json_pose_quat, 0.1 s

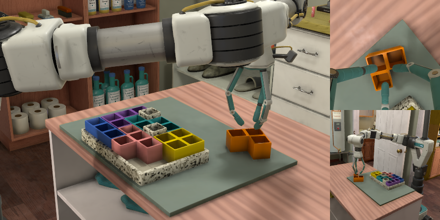R 642 -204 92, 1 0 -100, -94 -35 -1, 34, tips 0 -24 200, 20 12 200, -20 12 200. Camera -177 -1044 605, 51 77 -39, 83 -55 0
{"arm": {"position": [0.642, -0.204, 0.092], "rotation": [0.002, -0.821, 0.570, -0.002], "gripper": 0.034, "thumb": [0.000, -0.024, 0.200], "index": [0.020, 0.012, 0.200], "middle": [-0.020, 0.012, 0.200]}}

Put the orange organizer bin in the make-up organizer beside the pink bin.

{"arm": {"position": [0.643, -0.204, 0.086], "rotation": [0.002, -0.821, 0.570, -0.003]}}
